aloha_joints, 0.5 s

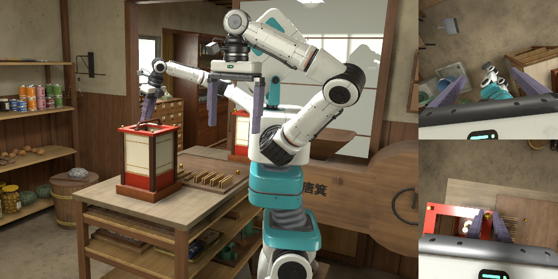R joints 120 26 -105 55 100 -93 46, 636 -274 316, 28 -11 -95, -36 -93 0, 27. L joints 37 143 -1 104 -33 115 -112, 180 400 431, 0 0 -100, 87 -50 0, 128. Torso joints 395. Base. Camera 111 1350 604, 13 -97 -22, -99 -14 3
[0.652, 2.495, -0.022, 1.819, -0.569, 2.006, -1.948, 1.00, 2.102, 0.462, -1.841, 0.952, 1.740, -1.620, 0.807, 0.21, 0.395, 0.000, 0.000, 0.000]

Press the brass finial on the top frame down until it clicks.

[0.652, 2.495, -0.021, 1.819, -0.569, 2.006, -1.948, 1.00, 2.120, 0.447, -1.827, 0.927, 1.744, -1.651, 0.796, 0.21, 0.395, 0.000, 0.000, 0.000]
